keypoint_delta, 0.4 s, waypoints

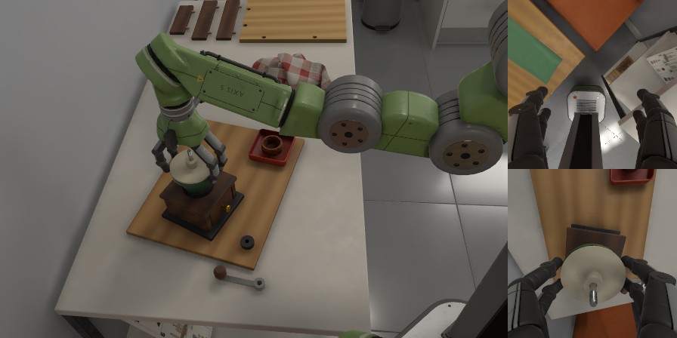R -172 681 604, 0 100 0, 93 0 -36, 86, tips 19 -52 147, 18 50 147, -18 51 147, -18 -52 147. L 76 686 120, 0 100 0, -60 0 80, 126, tips 18 74 147, 18 -74 147, -18 -74 147, -18 74 147. Base. Camera 832, -5 76 65, 100 7 0

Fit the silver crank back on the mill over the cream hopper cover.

R501475497496500502504500499t500500500i500502500m500501500r500501500 L500500500500500500500500500
